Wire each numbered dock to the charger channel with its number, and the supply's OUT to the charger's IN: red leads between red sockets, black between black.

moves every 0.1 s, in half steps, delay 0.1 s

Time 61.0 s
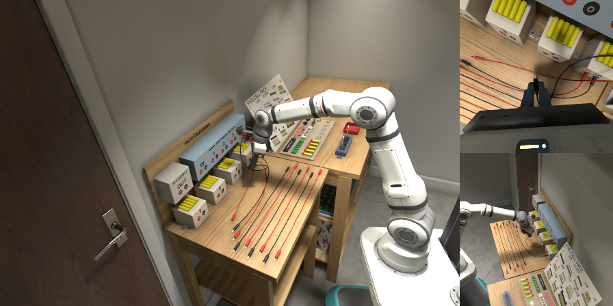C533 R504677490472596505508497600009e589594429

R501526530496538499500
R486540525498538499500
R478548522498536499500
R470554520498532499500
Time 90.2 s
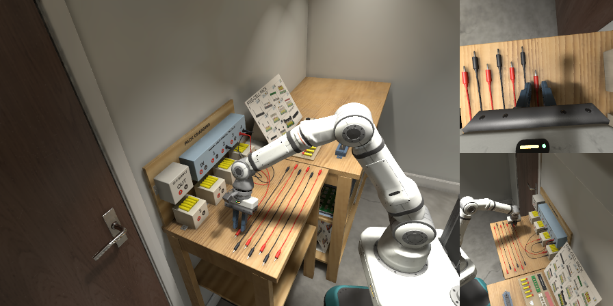C533 R484702425482594471415500553021e571599418

R495516496
hold
R500502500
R500500500500500500479
hold
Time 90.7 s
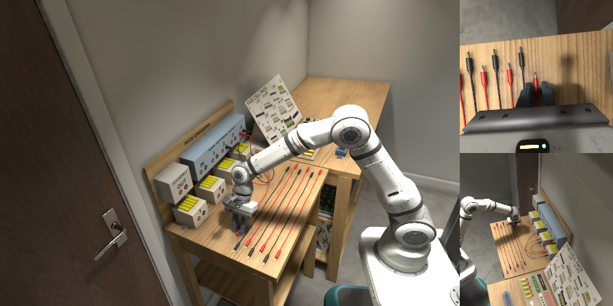C533 R483704425482594471415500553021e570600418

hold
hold
hold
hold
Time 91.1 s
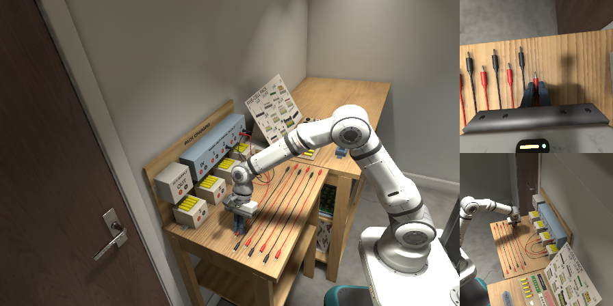C533 R483704425482594471415500553009e570600418

hold
hold
R501494503
R503484505500502500500
R507466511500508500500
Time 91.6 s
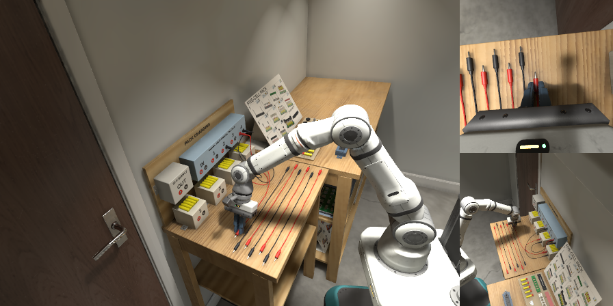C533 R484703425482594471416500554009e571599418

R510450516500516500500
R511438525500526500500
R510432533500532500500
R508436545500536500500
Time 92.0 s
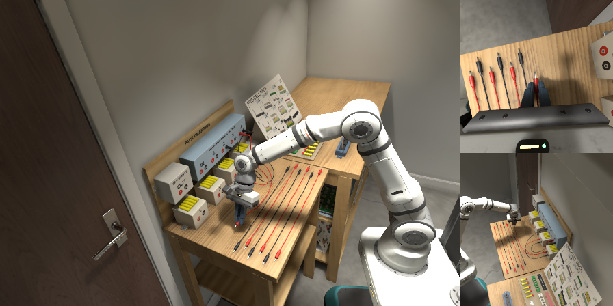C533 R486691430477594475426500567009e578595417

R507446555500538500500
R505458563500540500500
R505464567500540500500
R505468569500540500500
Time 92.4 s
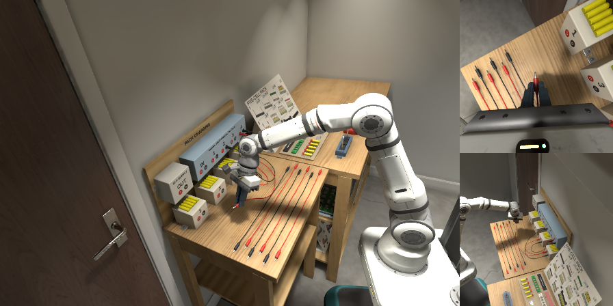C533 R487681443471594482448500585009e584593418

R504468571500540500500
R504468571502540501500
R504468571502540501500
R504468571500540500500
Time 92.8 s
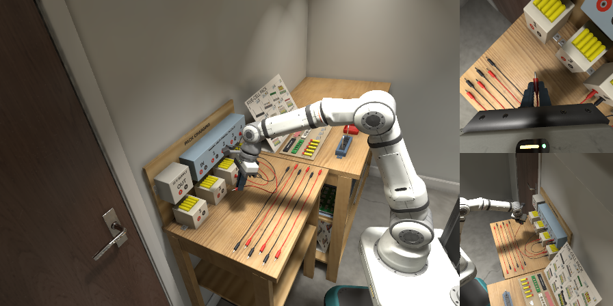C533 R488674457467594491475500597009e586592421

R504468573500540500500
R504468571500540500500
R504468571500540500500
R506468571500538500500
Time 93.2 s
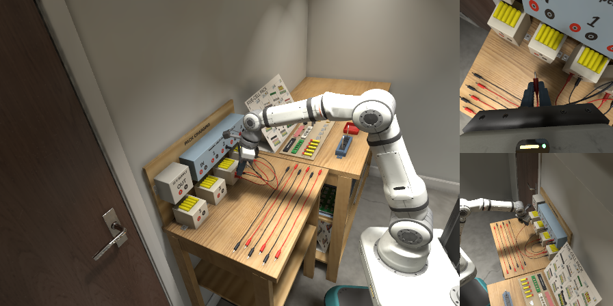C533 R489667472465594501504501600009e587593424

R506470571501538498500
R503472568503540499500
R498476569502540501500
R488486563500538500500
